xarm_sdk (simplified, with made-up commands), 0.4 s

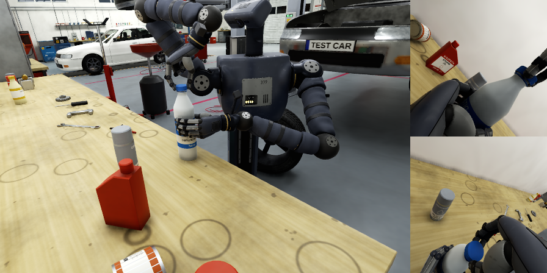R 269 -304 277, 0 0 -100, -18 -98 0, 27, tips 12 23 124, 23 66 125, 7 64 124, -10 43 56, -22 42 51. L 264 -306 158, -43 -90 5, -90 43 -5, 49, tips 17 -15 124, 21 -80 125, 4 -79 125, -13 -79 122, -27 -85 110. Camera 1066 -280 456, -91 5 -42, 8 100 -5
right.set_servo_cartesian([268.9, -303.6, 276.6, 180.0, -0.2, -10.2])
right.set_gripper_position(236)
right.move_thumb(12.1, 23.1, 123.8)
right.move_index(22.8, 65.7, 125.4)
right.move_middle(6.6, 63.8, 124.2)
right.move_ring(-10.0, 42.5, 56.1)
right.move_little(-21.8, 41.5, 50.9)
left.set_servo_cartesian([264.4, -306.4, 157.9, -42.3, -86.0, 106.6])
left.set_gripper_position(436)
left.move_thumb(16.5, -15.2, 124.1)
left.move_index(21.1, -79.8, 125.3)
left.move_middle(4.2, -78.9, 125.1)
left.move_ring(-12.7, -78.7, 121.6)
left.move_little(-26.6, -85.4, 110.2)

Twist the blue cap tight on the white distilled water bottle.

right.set_servo_cartesian([268.2, -304.1, 280.4, 180.0, -0.2, -8.5])
right.set_gripper_position(116)
right.move_thumb(14.8, 28.1, 122.8)
right.move_index(22.4, 63.2, 124.4)
right.move_middle(6.6, 62.3, 123.2)
right.move_ring(-10.2, 42.7, 55.9)
right.move_little(-21.1, 40.7, 51.5)
left.set_servo_cartesian([266.3, -302.8, 157.7, -42.0, -86.0, 107.3])
left.set_gripper_position(307)
left.move_thumb(16.5, -19.6, 123.6)
left.move_index(20.9, -77.3, 125.3)
left.move_middle(4.3, -77.9, 125.2)
left.move_ring(-12.8, -78.2, 121.6)
left.move_little(-27.1, -87.0, 109.7)
